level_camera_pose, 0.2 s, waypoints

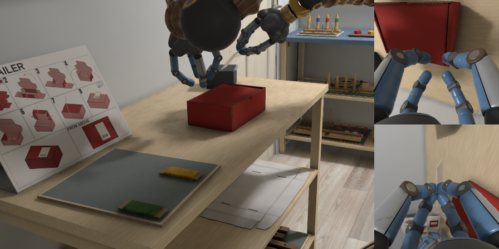R 179 292 1593, -74 59 31, 10 55 -83, 2, tips 0 -11 178, 11 0 178, 0 11 178, -11 0 179. L 22 327 1341, 18 93 33, 24 29 -93, 36, tips 0 28 179, 28 0 179, 0 -28 178, -28 0 179. Base. Camera 485, -2 33 94, 100 5 0
R545573648426559531510555417002t500500500i500500500m500500500r500500500 L506582585518593533524529407036t500500500i500500500m500500500r500500500 B500500500

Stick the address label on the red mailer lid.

R540571636431565533508553415000t500509495i488500493m500487493r515499491 L506582585518593534524529407036t500500499
